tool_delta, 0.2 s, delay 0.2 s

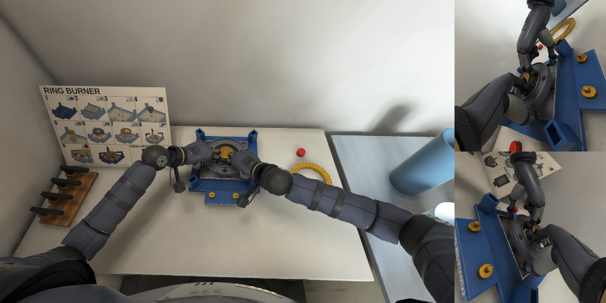R 35 615 361, -9 95 31, -63 -30 71, 38, tips 15 21 124, 24 74 126, 6 73 126, -10 41 64, -22 39 57. L -65 614 385, 18 95 25, -86 27 -43, 37, tips 15 -21 124, 24 -73 125, 5 -72 125, -10 -40 64, -22 -39 58. Base. Head 6 54. Camera 672, 0 81 58, 100 0 0

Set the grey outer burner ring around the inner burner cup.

R493509467500500499499t500500500i501497500m500500500r500500502l500500501 L497487466499499499501t500500500i500500500m501498501r500500501l501500501 B500500500 E500500
